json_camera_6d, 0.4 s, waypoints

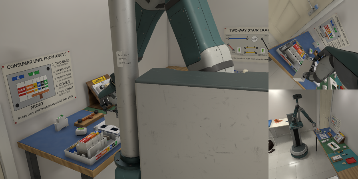R -91 91 1019, 20 84 50, -84 -12 54, 25, tips 14 19 124, 16 72 126, 7 45 63. Base. Camera 586, -6 -95 -31
{"arm": {"position": [-0.091, 0.091, 1.019], "rotation": [-0.510, 0.529, -0.678, -0.835, -0.117, 0.537], "gripper": 0.025, "thumb": [0.014, 0.019, 0.124], "index": [0.016, 0.072, 0.126], "middle": [0.007, 0.045, 0.063]}, "base": [0.000, 0.000, 0.000]}

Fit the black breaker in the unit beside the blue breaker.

{"arm": {"position": [-0.155, 0.095, 1.105], "rotation": [-0.515, 0.523, -0.679, -0.835, -0.127, 0.536], "gripper": 0.010, "thumb": [0.017, 0.047, 0.116], "index": [0.019, 0.045, 0.117], "middle": [0.007, 0.045, 0.063]}, "base": [0.000, 0.000, -0.001]}
